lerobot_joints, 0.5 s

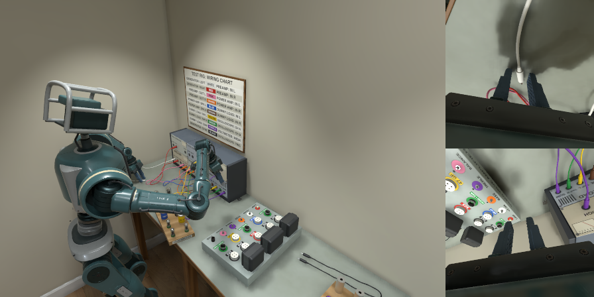R joints 73 26 -60 95 55 -102 58, 554 -120 1061, 37 -3 -93, 5 100 -1, 25. L joints 29 97 -79 101 121 -25 -67, 298 483 818, 29 -27 -92, 69 72 1, 28. Torso joints 446. Base. Camera 18 -1103 1779, 44 78 -44, 86 -50 -2
{"right_j1.pos": 72.7, "right_j2.pos": 26.3, "right_j3.pos": -60.4, "right_j4.pos": 94.6, "right_j5.pos": 55.0, "right_j6.pos": -101.9, "right_j7.pos": 58.3, "right_grip.pos": 22, "left_j1.pos": 28.9, "left_j2.pos": 97.1, "left_j3.pos": -78.8, "left_j4.pos": 100.9, "left_j5.pos": 120.6, "left_j6.pos": -25.1, "left_j7.pos": -66.8, "left_grip.pos": 26, "t1.pos": 446.3, "forward.pos": 0.0, "left.pos": 0.0, "turn_left.pos": 0.0}

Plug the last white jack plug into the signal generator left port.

{"right_j1.pos": 72.8, "right_j2.pos": 26.1, "right_j3.pos": -60.5, "right_j4.pos": 94.2, "right_j5.pos": 55.0, "right_j6.pos": -101.9, "right_j7.pos": 58.2, "right_grip.pos": 22, "left_j1.pos": 28.7, "left_j2.pos": 96.0, "left_j3.pos": -79.2, "left_j4.pos": 99.8, "left_j5.pos": 121.0, "left_j6.pos": -24.6, "left_j7.pos": -67.6, "left_grip.pos": 2, "t1.pos": 446.1, "forward.pos": 0.1, "left.pos": 0.1, "turn_left.pos": 0.0}
